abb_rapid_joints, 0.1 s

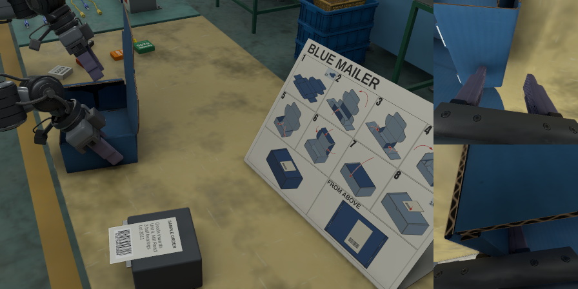R joints 22 10 -33 74 -6 -57 38, 627 -121 880, 56 2 -83, -4 100 0, 14. L joints 16 -3 0 87 -36 -75 43, 598 139 955, 43 -20 -88, -3 97 -23, 62. Torso joints 558. Base. Camera 691 -920 1489, 16 78 -60, 98 -20 0
T_ROB_R: MoveAbsJ [22.1,10.5,-33.5,73.9,-5.7,-57.4,38.0], vmax, fine, tool0;
T_ROB_R: g_MoveTo 13.6;
T_ROB_L: MoveAbsJ [16.3,-2.5,-0.4,87.4,-36.4,-75.2,42.7], vmax, fine, tool0;
T_ROB_L: g_MoveTo 62.1;
Set_torso [557.7];
Set_base [0.0,0.0,0.0];

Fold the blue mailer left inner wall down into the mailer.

T_ROB_R: MoveAbsJ [21.7,11.0,-35.1,73.4,-3.6,-55.7,38.2], vmax, fine, tool0;
T_ROB_R: g_MoveTo 8.8;
T_ROB_L: MoveAbsJ [16.1,-2.7,-0.2,87.7,-36.7,-75.4,42.6], vmax, fine, tool0;
T_ROB_L: g_MoveTo 64.3;
